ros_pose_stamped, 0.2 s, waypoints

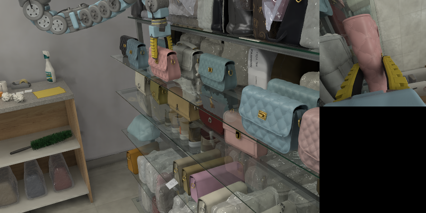R 541 -538 1384, 0 0 -100, -100 0 0, 51. Base. Camera -63 -2020 1712, 34 88 -33, 92 -39 -10
pose: {position: {x: 0.5405, y: -0.5378, z: 1.3839}, orientation: {x: 0.708, y: -0.707, z: 0.000, w: 0.001}}
gripper: {position: 0.0513}
base: {forward: 0.0000, left: 0.0000, turn_left: 0.000}

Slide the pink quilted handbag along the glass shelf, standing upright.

pose: {position: {x: 0.5396, y: -0.5386, z: 1.3796}, orientation: {x: 0.707, y: -0.707, z: 0.001, w: 0.002}}
gripper: {position: 0.0422}
